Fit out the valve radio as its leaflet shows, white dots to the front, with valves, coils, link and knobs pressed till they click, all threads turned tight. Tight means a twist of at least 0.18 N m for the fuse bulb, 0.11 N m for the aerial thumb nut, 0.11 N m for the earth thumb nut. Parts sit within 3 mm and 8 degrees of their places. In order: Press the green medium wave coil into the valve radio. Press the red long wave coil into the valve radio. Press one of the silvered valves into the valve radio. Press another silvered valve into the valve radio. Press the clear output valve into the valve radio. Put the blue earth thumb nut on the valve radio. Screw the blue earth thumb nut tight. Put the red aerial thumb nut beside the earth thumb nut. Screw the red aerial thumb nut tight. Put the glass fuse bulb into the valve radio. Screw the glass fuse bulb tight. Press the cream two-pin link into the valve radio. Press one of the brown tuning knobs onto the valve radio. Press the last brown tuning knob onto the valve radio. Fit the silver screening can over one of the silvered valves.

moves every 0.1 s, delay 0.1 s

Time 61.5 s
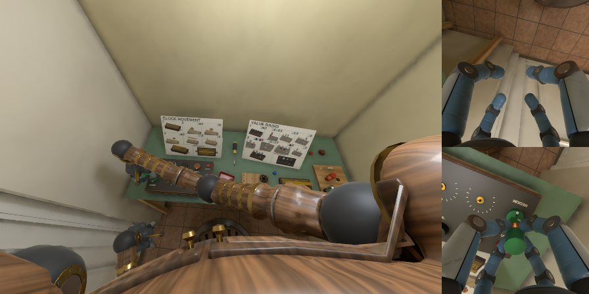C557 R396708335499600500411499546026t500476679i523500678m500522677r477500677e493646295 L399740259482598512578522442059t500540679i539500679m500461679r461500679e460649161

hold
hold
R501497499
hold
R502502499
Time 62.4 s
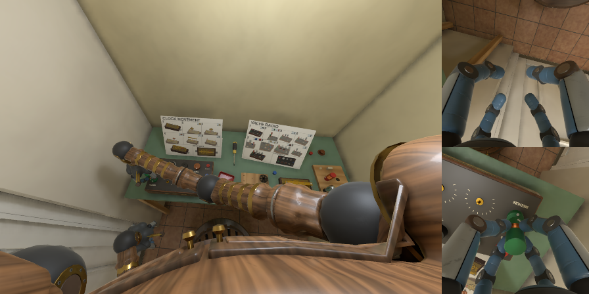C557 R396710335499600500411499546026t500477678i523500678m500522677r478500677e493646296 L399740260482598512578522442059t500540679i539500679m500461679r461500679e459649161

R504516500
R503506501
R503496501
R503492500
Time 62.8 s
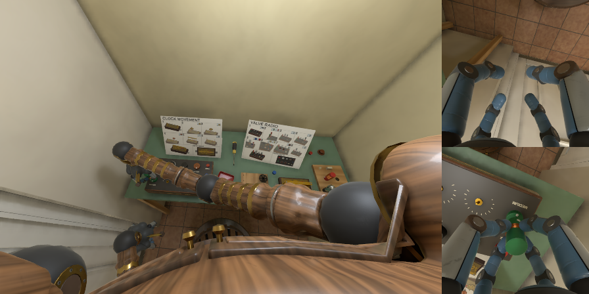C557 R395710336499600501411499546026t500477678i523500678m500522677r478500677e492646296 L398741260482598512578522442059t500540679i539500679m500461679r461500679e458649162

R502491500
hold
R502497498
hold
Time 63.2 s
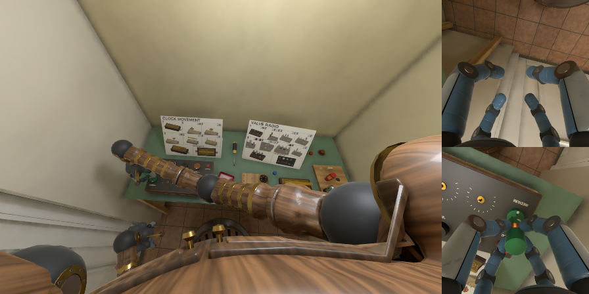C557 R396708335499600500411499546026t500477678i523500678m500522677r477500677e493646295 L399740259482598512578522442059t500540679i539500679m500461679r461500679e459649161

hold
R500500500499493501500
R500501500497488502500
R501503500498491502500
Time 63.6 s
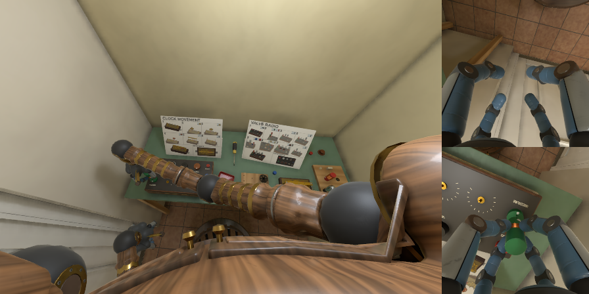C557 R396708335499600500409499542026t500477678i523500678m500522677r477500677e493646296 L399740259482598512578522442059t500540679i539500679m500461679r461500679e459649161

R501505500
R501506499500500500500
R501506498
R501504499
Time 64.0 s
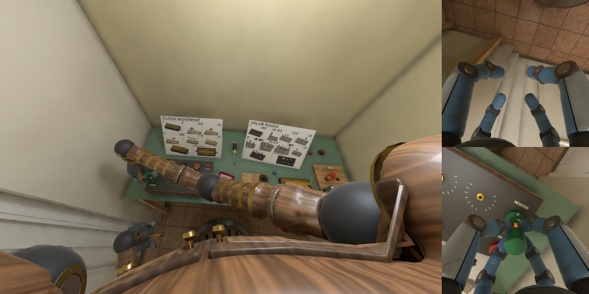C557 R396710335498600497406499535026t500477678i523500678m500522677r477500677e494646297 L399740259482598512578522442059t500540679i539500679m500461679r461500679e459649161

hold
hold
hold
R501504499
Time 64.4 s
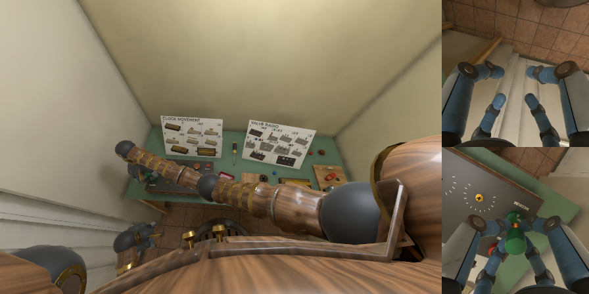C557 R396711335498600497407499535026t500477678i523500678m500522677r477500677e494646297 L399740259482598512578522442059t500540679i539500679m500461679r461500679e459649161

R501510499
R501512499
R502512499
R502512499
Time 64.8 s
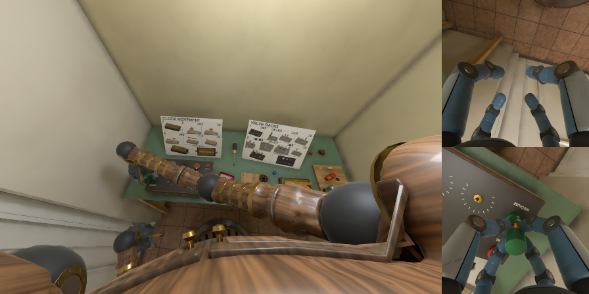C557 R395714336498600498407499536025t500476678i523500678m500522677r478500677e493646297 L398741260482598512578522442059t500540679i539500679m500461679r461500679e459649162

hold
R501505499
R501500499
R501497499
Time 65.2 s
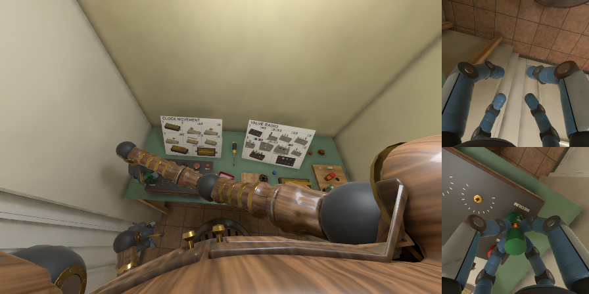C557 R395714336498600498407499536026t500476679i523499678m500522677r478499677e493646297 L398741260482598512578522442059t500540679i539500679m500461679r461500679e459649162

R501496499
R501496499
R501496499
hold
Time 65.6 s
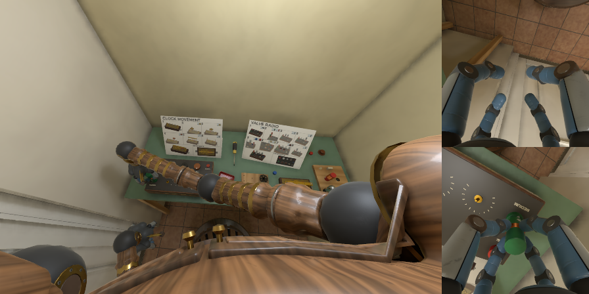C557 R396713335498600497407499536026t500476679i523500678m500522677r477500677e494646296 L399740259482598512578522442059t500540679i539500679m500461679r461500679e459649161

hold
Rt500508496i488500494m500489495r511500495
Rt500501500i499500500m500499500r501500500
Rt500499500i501500500m500501500r499500500
Rt500499499i501500499m500501499r499500499
Rt500498499i502500499m500502499r499500499
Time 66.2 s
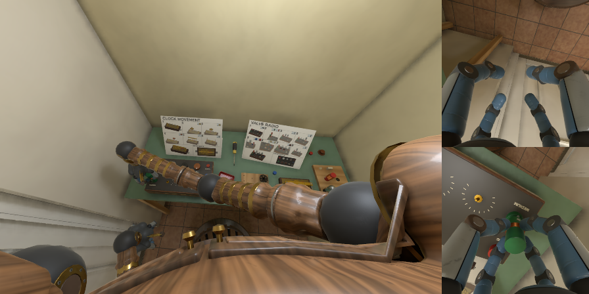C557 R396713335498600498407499535030t500474680i525499679m500524678r475499678e494646296 L399740259482598512578522442059t500540679i539500679m500461679r461500679e459649161

Rt500498499i502500499m500503499r498500499
Rt500494499i507500500m500507500r493500500
Rt500495500m500507501r493500501
Rm500505502r495500502
